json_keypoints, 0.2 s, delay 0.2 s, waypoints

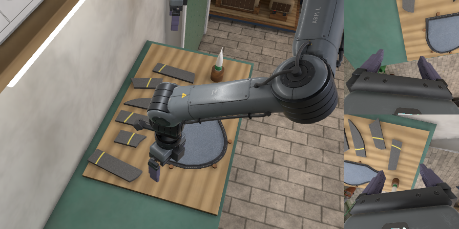R 502 -90 266, 4 3 -100, 40 -92 -2, 94. L 286 563 265, 1 1 -100, -32 -95 -1, 94. Base. Camera 120 1036 1111, 20 -60 -78, -94 -34 3
{"right": {"points": [497.4, -94.1, 386.2, 478.9, -37.9, 267.3, 524.4, -142.4, 265.4]}, "left": {"points": [284.1, 562.0, 384.5, 267.1, 508.8, 264.0, 304.0, 616.6, 265.1]}, "base": [0.0, 0.0, 0.000]}

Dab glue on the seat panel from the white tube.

{"right": {"points": [498.1, -95.8, 386.5, 479.5, -39.6, 267.5, 525.0, -144.1, 265.7]}, "left": {"points": [284.7, 560.6, 384.1, 267.6, 507.3, 263.6, 304.5, 615.2, 264.6]}, "base": [25.2, -26.7, -0.166]}
